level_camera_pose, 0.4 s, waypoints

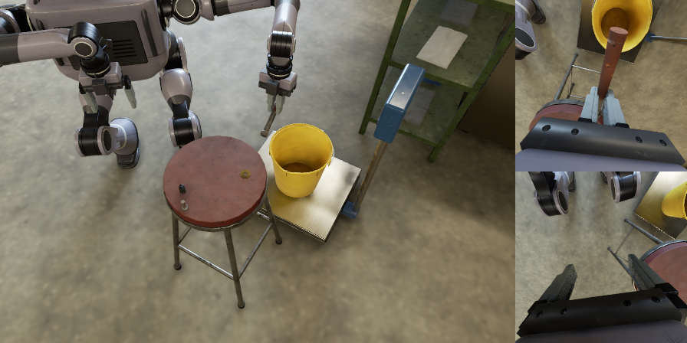R -399 759 737, 0 100 0, 99 0 14, 94. L 45 831 790, -5 99 -11, 90 0 -44, 15. Camera 1469, -1 83 56, 100 1 0
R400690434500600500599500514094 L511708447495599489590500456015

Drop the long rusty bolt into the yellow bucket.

L528738463506599509590499456000
